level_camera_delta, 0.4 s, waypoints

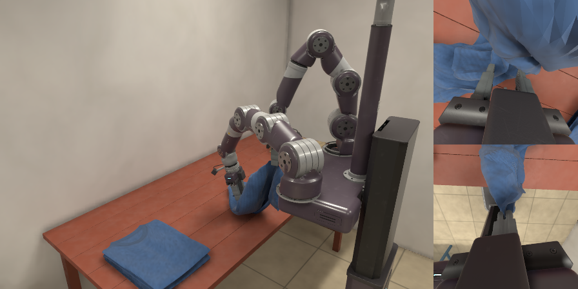R 227 578 1226, 0 100 0, 47 0 88, 3. L 95 779 1314, 28 95 -11, -46 3 -89, 42. Base. Camera 1690, -1 38 93, 100 2 0

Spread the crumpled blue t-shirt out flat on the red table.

R500500500500500500497 L521521486499501495499 B500500500
